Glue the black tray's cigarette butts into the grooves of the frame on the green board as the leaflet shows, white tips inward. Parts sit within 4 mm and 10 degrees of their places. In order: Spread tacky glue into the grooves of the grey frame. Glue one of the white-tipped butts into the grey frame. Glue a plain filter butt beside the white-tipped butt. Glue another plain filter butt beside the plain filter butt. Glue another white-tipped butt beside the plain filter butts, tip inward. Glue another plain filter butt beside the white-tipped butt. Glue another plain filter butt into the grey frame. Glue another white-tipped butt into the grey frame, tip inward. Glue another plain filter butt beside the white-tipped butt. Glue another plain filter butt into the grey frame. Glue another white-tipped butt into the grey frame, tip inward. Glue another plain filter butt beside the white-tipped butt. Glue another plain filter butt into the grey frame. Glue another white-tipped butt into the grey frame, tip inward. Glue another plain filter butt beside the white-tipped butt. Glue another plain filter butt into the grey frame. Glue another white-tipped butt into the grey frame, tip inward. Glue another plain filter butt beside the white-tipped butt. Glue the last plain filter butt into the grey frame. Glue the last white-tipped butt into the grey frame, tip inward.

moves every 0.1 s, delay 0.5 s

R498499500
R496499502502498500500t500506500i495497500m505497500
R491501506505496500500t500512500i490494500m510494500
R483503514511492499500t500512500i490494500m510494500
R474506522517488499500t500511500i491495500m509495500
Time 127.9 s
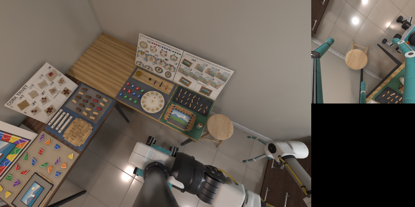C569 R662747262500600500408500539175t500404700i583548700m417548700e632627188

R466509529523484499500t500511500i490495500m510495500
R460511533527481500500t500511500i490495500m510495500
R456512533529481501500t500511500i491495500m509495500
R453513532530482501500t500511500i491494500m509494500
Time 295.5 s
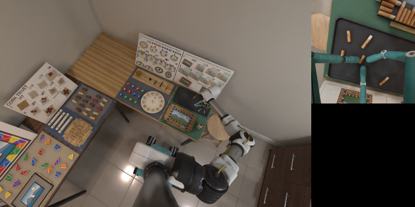C569 R599796361499600500424500566019t500484668i514507667m486508668e618702273

Rt500505500i495498500m504497500
hold
Rt500505500m504497500
Ri496497500m505498500
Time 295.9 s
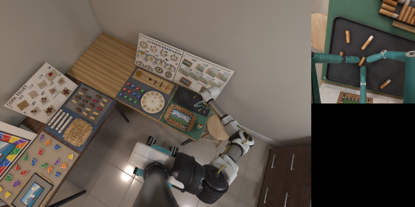C569 R599798361499600500425500566019t500484668i514507667m486508668e618702273

Rt500500499i496497500m505498500
Ri496497500m505497500
Ri495497500m504496500
Ri499499499m500499499
Rt500503498i497498497m503498497
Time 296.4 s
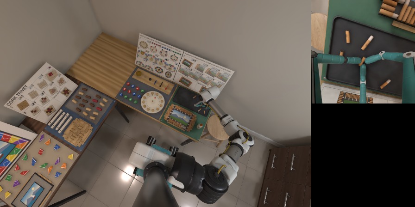C569 R599798361499600500425500566009t500489668i509506668m490505668e618702273

Rt500505498i496497496m505497496
R499497500
R499493500
R499489500
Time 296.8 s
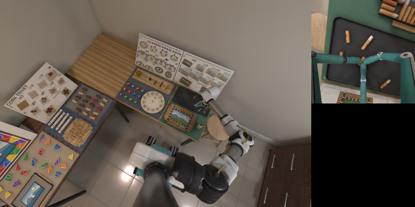C569 R599797361499600500425500566004t500488667i506504669m495503669e618702273

R499487500
R499487499
R499487499
R499489499
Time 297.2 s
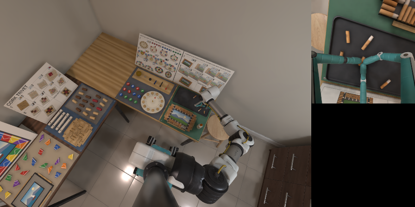C569 R599797361499600500424500566004t500489667i506504667m495504668e618702273

R499492500
hold
hold
hold
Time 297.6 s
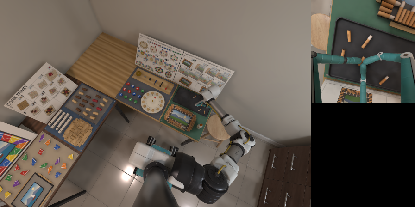C569 R599794361499600500424500566004t500489667i506504667m495504668e619701273

hold
R494495495501499500500
R488491489
R477486479502497502500
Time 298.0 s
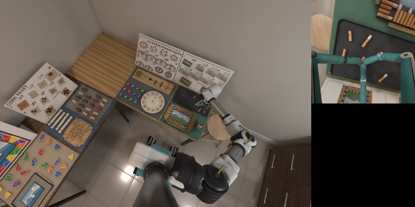C569 R599792361499600500425500566004t500489667i506504667m495504668e619700273

R466483470503496503500
R455485462504495505500
R447488456504494506500
R442491453504493506500
R441493451504493506500e508505469
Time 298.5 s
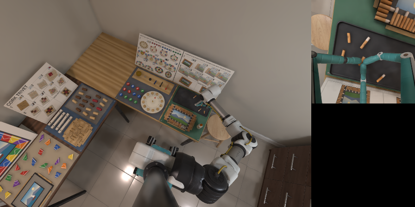C569 R597790359499600501424499565004t500489667i506504667m495504668e620700271

R442495450504493507500
R444497449503493507500
R448501450503493507500
R454505453503493506500
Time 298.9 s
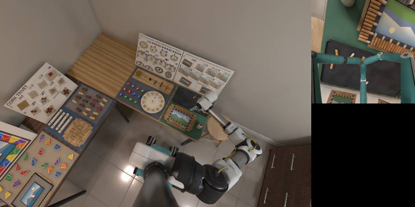C569 R583786347494600505420492560004t500489667i506504667m495504668e624701262

R465512458503494505500
R475518465502496504500
R485522473501497503500
R491523482501498503500
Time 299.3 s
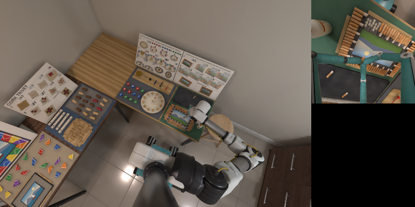C569 R564785331487599509417484553004t500489667i506504667m495504668e627704252

R496519489
R498514494
R498508498
hold
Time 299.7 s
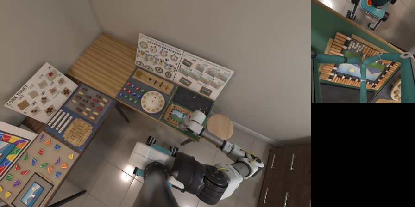C569 R552789318481597511415478547004t500489667i506504667m495504668e626708243

hold
hold
Rm504497497
Rt500502499i499499498m501499498
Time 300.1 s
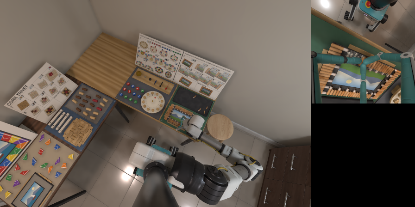C569 R551795315478597511415476546004t500489667i506504667m495504668e626709239

Rt500498500i504501499m496502499
Rt500496501i507503500m493503500
Rt500496501i508503501m492503501
hold
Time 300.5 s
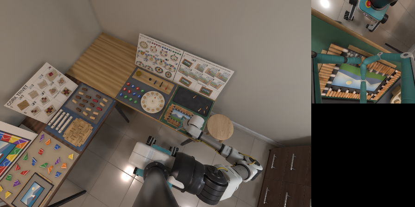C569 R551796315478597512415475546004t500489667i506504667m495504668e625710239

R499498499
R500491501500503499500i501501500m498501500
R502483505500508499500m499501500
R507475515499524498500
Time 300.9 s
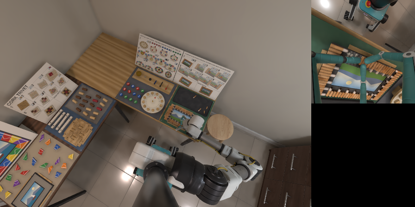C569 R551796315478597512415475546010t500487667i509505667m491506667e625710239

R512472526497541498500m501500500
R516476536496556498500
R519484541496565499500e481519519
R521491544496569499500
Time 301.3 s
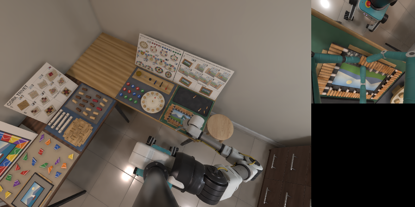C569 R551795315479597512415476547019t500485668i514508668m486508668e625710239

R521494545495570499500i499500500
R522496546495571500500
R522498546495571500500
R522499546496571501500
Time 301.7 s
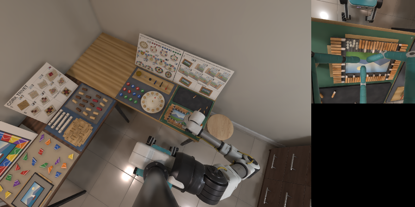C569 R555787323486598516438479575019t500485668i514508667m486508667e623712241

R523500547497571501500e459516538
R523501547498571502500e460511539
R524501547498571503500e460506541
R524502545499571504500e461503540
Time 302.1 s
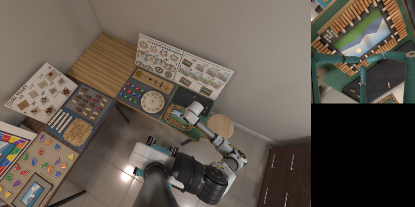C569 R564785339501599515521485597018t500485668i513508667m487508667e614720250

R524503544500570504500e462498541
R524506543500568504500e465494540
R523508542501565504500e468489540
R520510537501558503500e474487536
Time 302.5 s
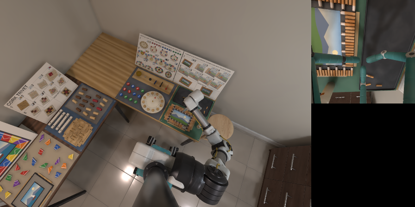C569 R572786352507599508579490560018t500485668i513508667m487508667e600726263

R517511531502549502500e480486530
R512509523502536501500
R508507516502525500500
R504504508
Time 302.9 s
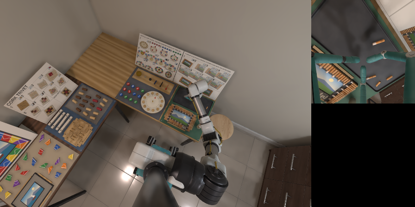C569 R581787369504600499597496475018t500485668i513508667m487508667e587726277

R502501503501506499500
hold
R499499500
hold
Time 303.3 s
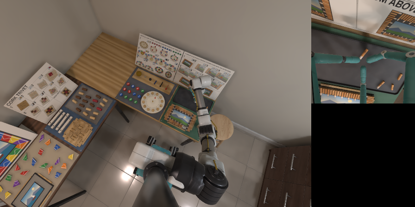C569 R587791378500600499570499429018t500485668i513508667m487508667e579722287

hold
R499502499
R500506499501500501500
R500511499
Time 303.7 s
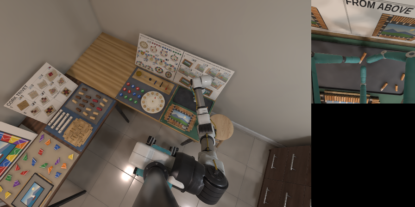C569 R588792380500600500564499423018t500485668i513508667m487508667e578721289

R500512499
R499511499
R498507499
R498504499
hold
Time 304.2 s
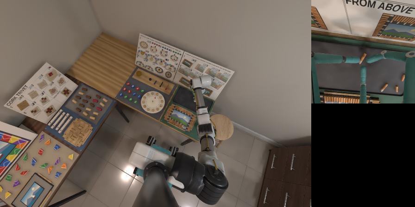C569 R588793380500600500564500423018t500485668i513508667m487508667e578721289

hold
hold
hold
Rt500505500i496497500m504497500
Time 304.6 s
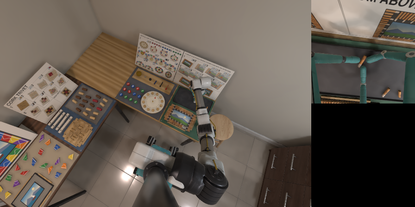C569 R588797380500600500564501423018t500485668i513508667m487508667e577721289

hold
Rt500505500i496497500m504497500
Rt500501500i496497500m504498500
Ri496497500m504497500
Ri495497500m505497500
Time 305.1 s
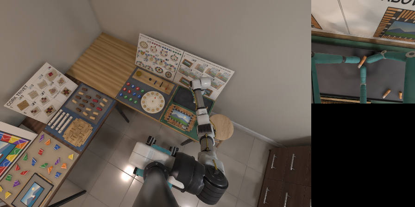C569 R588798380500600500564501423018t500485668i513508667m487508667e577721288

Ri495497500m505497500
Ri499499499m501499499
Rt500504498i497498497m503498497
Rt500505497i496497496m504497496
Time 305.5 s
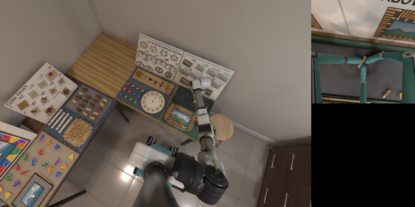C569 R588798380500600500564501423008t500489668i508505668m492505668e577721289

R499497499
R499493499
R499489499
R499487499
